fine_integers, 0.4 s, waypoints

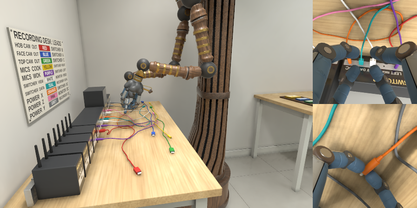R 551 -34 0, 0 0 -100, 99 -13 0, 9, tips 0 -14 163, 144 0 160, 0 15 163, -146 0 158. L 499 327 129, 42 0 -91, -79 50 -37, 33, tips 0 26 179, 26 0 179, 0 -26 178, -26 0 179. Base. Camera 222 1488 436, 7 -97 -25, -100 -6 -3
55118,-3372,-2,-23573,-20745,-57,914,0,-1370,16252,14356,-12,15978,-10,1503,16254,-14575,-27,15753,49873,32723,12927,-13754,23785,-3036,3308,0,2631,17867,2632,18,17912,-7,-2637,17847,-2585,-29,17878,0,0,0

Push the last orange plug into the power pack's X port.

55000,-3458,-293,-23590,-20744,35,0,0,-971,15952,13195,5,16902,-10,803,15754,-13325,-28,16724,49873,32715,12938,-13755,23786,-3036,3306,0,2633,17863,2642,18,17909,-6,-2646,17844,-2594,-28,17875,7,0,-1
